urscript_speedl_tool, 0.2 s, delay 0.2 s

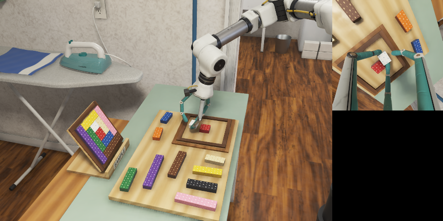R 74 722 1041, -25 96 11, -10 -14 99, 37, tips 0 -27 199, 17 10 198, -24 15 199. Base. Camera 801, -2 54 84, 100 4 0

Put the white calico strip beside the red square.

speedl(in_tool([-0.004, 0.005, 0.012, 0.01, 0.00, -0.03]), a=5)
rq_move(222)
set_thumb([0.000, 0.000, 0.000])
set_index([0.000, 0.000, 0.000])
set_middle([0.000, 0.000, 0.000])
set_base([0.000, 0.000, 0.00])
